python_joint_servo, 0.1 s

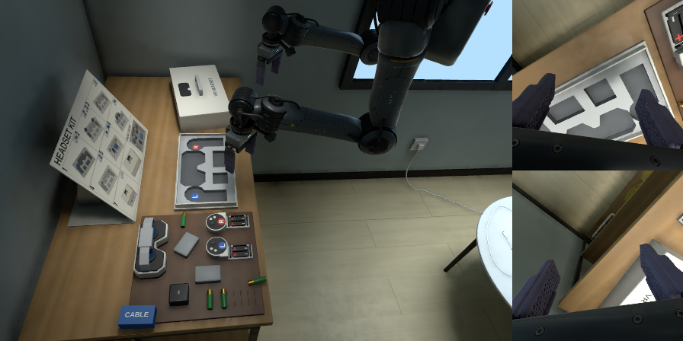R joints 19 -7 -37 86 21 -107 17, 463 10 200, 0 0 -100, 0 100 0, 94. L joints -11 -7 27 114 -6 -100 -22, 324 378 137, 0 0 -100, 0 100 0, 94. Torso joints 587. Base. Camera -76 994 882, 33 -60 -73, -83 -55 8
right.servo_j([0.327, -0.123, -0.646, 1.508, 0.359, -1.861, 0.304])
right.gripper.move(0.094)
left.servo_j([-0.200, -0.123, 0.465, 1.981, -0.103, -1.749, -0.378])
left.gripper.move(0.094)
torso.move(0.587)
base.move(0.000, 0.000, 0.000)

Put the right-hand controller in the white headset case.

right.servo_j([0.327, -0.125, -0.646, 1.507, 0.359, -1.859, 0.305])
left.servo_j([-0.191, -0.122, 0.491, 1.973, -0.093, -1.747, -0.378])
left.gripper.move(0.071)
